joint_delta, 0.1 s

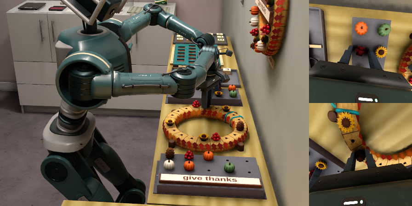R joints 85 -12 -87 64 -96 92 -75, 444 137 56, 0 0 -100, -49 -87 0, 28. L joints 110 64 -121 105 -94 60 -148, 499 327 53, 31 -5 -95, -17 -99 0, 46. Torso joints 357. Base. Camera 359 -1385 769, -7 90 -43, 100 8 0

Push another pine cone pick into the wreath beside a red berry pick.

R499501498501500499500472 L500500500499500500499472 B500500500
